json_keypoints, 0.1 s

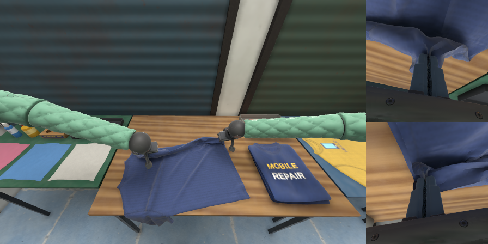R 694 -254 871, 43 7 -90, -16 99 0, 2. L 568 184 920, 44 7 -90, -14 99 0, 3. Base. Head 0 41. Camera 147 -1 1512, 75 0 -67, 0 -100 0
{"right": {"points": [642.0, -262.3, 978.5, 695.4, -264.8, 870.5, 692.0, -243.0, 870.6]}, "left": {"points": [515.1, 176.2, 1027.5, 566.2, 195.3, 920.0, 569.4, 172.8, 919.9]}, "base": [0.0, 0.0, 0.000], "head": [0.002, 0.719]}

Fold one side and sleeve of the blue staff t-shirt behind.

{"right": {"points": [626.8, -265.4, 967.7, 688.4, -265.4, 864.2, 685.3, -245.7, 864.3]}, "left": {"points": [492.1, 173.5, 1009.0, 552.0, 191.7, 906.1, 554.7, 171.9, 906.1]}, "base": [0.1, 0.0, 0.000], "head": [0.002, 0.718]}
